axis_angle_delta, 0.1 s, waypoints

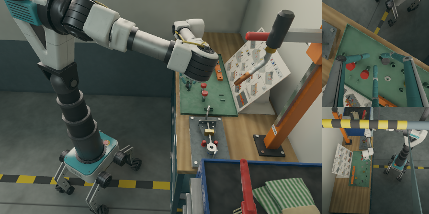R 416 -452 848, -14 -10 -99, 88 44 -17, 41, tips 0 -27 200, 24 13 199, -23 13 199. Base. Camera -432 -735 1583, 61 33 -72, 49 -87 2

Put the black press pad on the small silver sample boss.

position: 3.6 1.8 -1.2; rotation: 0.49 0.87 0.00 1.9; gripper: 4.1; thumb: 0.0 -0.1 -0.1; index: 0.0 0.0 0.0; middle: 0.0 0.0 0.0
base: 0.0 0.0 -0.1
